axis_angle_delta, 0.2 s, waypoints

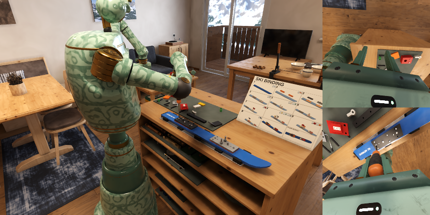R 384 62 204, 1 1 -100, 21 -98 -1, 29. L 210 522 184, 0 0 -100, 94 34 0, 50. Base. Camera 141 -987 653, 11 89 -44, 99 -15 -4

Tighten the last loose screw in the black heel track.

right position: -0.1 0.1 0.0; rotation: -0.01 0.00 1.00 52.9; gripper: 2.1
left position: 0.0 0.0 0.0; rotation: -0.24 -0.08 0.97 0.3
